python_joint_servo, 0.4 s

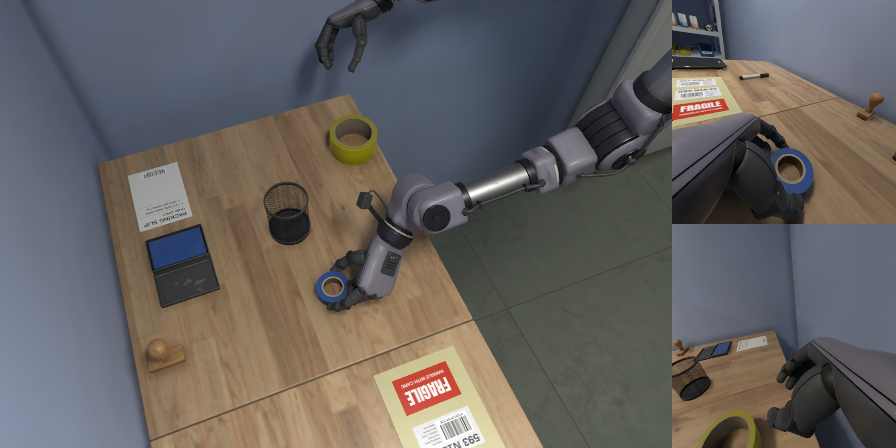R joints -25 9 121 16 -41 46, 403 -250 139, 36 57 -74, 86 -50 3, 33, tips 15 22 124, 23 71 125, 5 71 125, -13 71 122, -33 72 109. L joints 7 -6 76 138 41 -72, 570 166 13, 62 -26 -74, -31 -95 7, 35, tips 14 -12 124, 24 -81 126, 5 -43 69, -11 -40 61, -27 -38 56. Torso joints 644. Camera 719 578 925, -18 -50 -85, -94 35 -1
right.servo_j([-0.443, 0.163, 2.119, 0.280, -0.713, 0.806])
right.gripper.move(0.033)
right.move_thumb(0.015, 0.022, 0.124)
right.move_index(0.023, 0.071, 0.125)
right.move_middle(0.005, 0.071, 0.125)
right.move_ring(-0.013, 0.071, 0.122)
right.move_little(-0.033, 0.072, 0.109)
left.servo_j([0.115, -0.112, 1.322, 2.416, 0.717, -1.262])
left.gripper.move(0.035)
left.move_thumb(0.014, -0.012, 0.124)
left.move_index(0.024, -0.081, 0.126)
left.move_middle(0.005, -0.043, 0.069)
left.move_ring(-0.011, -0.040, 0.061)
left.move_little(-0.027, -0.038, 0.056)
torso.move(0.644)

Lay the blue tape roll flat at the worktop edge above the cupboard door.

right.servo_j([-0.445, 0.163, 2.120, 0.280, -0.713, 0.807])
right.gripper.move(0.034)
right.move_index(0.022, 0.071, 0.125)
right.move_little(-0.034, 0.072, 0.109)
left.servo_j([0.063, -0.117, 1.424, 2.454, 0.750, -1.323])
left.gripper.move(0.020)
left.move_thumb(0.016, -0.033, 0.121)
left.move_index(0.022, -0.058, 0.122)
left.move_middle(0.005, -0.043, 0.065)
left.move_ring(-0.011, -0.041, 0.057)
left.move_little(-0.027, -0.038, 0.054)
